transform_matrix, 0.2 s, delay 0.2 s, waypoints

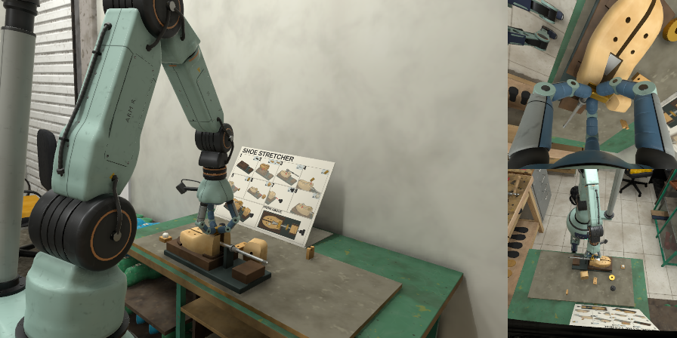R 354 96 112, 6 0 -100, 100 2 6, 10, tips 0 -10 131, 14 7 132, -12 6 131. Base. Camera -269 -555 465, 75 64 -20, 66 -75 5
matrix: -0.023 0.998 0.064 0.354 1.000 0.023 0.005 0.096 0.003 0.064 -0.998 0.112; gripper: 0.010; thumb: 0.000 -0.010 0.131; index: 0.014 0.007 0.132; middle: -0.012 0.006 0.131
base: 0.000 0.000 0.000

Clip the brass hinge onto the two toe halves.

matrix: -0.025 0.998 0.055 0.354 1.000 0.025 0.011 0.096 0.010 0.055 -0.998 0.100; gripper: 0.000; thumb: 0.000 -0.001 0.125; index: -0.003 -0.001 0.119; middle: 0.004 -0.001 0.118
